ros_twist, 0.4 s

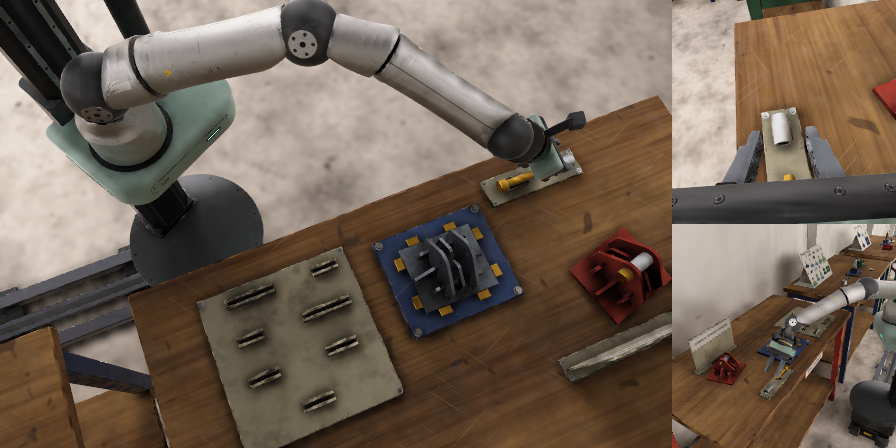R 717 491 82, 39 59 -71, 83 -55 0, 44. Camera 693 -165 1045, -21 27 -94, 77 63 0

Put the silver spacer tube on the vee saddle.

twist: {linear: {x: 0.006, y: 0.044, z: -0.046}, angular: {x: 0.02, y: -0.01, z: 0.20}}
gripper: {position: 0.044}
